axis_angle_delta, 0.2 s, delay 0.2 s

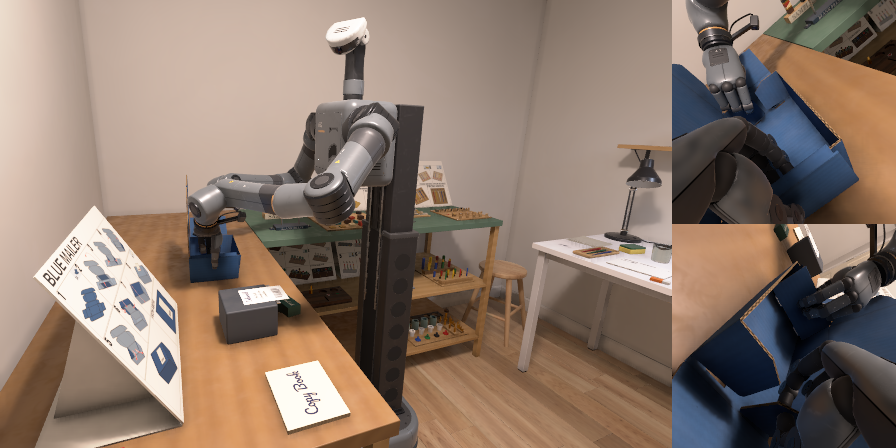R 506 -192 45, 43 -1 -90, 9 100 3, 0, tips 17 37 107, 24 50 108, 6 45 64, -14 43 56. L 480 28 59, -1 0 -100, 3 100 0, 28, tips 17 -26 123, 26 -71 125, 6 -70 125, -13 -40 67. Base. Camera 551 1112 452, -37 -89 -25, -93 37 4

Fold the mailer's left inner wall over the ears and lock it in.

right position: 0.1 -0.1 -0.3; rotation: -0.81 0.58 -0.09 0.3; thumb: 0.4 1.7 -1.0; index: -0.1 -1.4 -1.0; middle: 0.0 0.0 0.0; ring: 0.0 0.0 0.0
left position: 0.1 0.1 -0.3; rotation: 0.82 0.57 -0.04 0.1; gripper: 2.3; thumb: 0.0 -0.5 0.0; index: 0.0 0.0 0.0; middle: 0.0 -0.1 0.0; ring: 0.0 0.0 0.0
